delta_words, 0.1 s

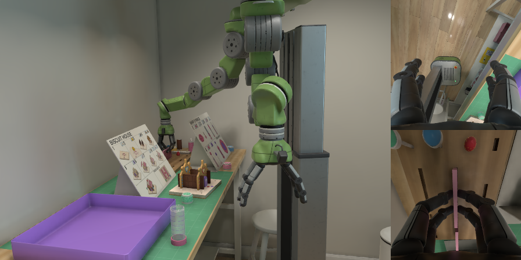R -178 419 1883, 0 100 0, 97 0 -26, 1, tips 18 -9 146, 18 8 146, -18 8 146, -18 -9 146. L 178 306 793, 0 100 0, -100 0 -5, 126, tips 18 74 147, 18 -74 147, -18 -74 147, -18 74 147. Base. Camera 496, -1 16 99, 100 3 0

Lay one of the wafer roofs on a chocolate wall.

R up 18 tipaway 0 close 1t500517492i500477487m500476487r500524487 L right 0 tipaway 0 B500500500
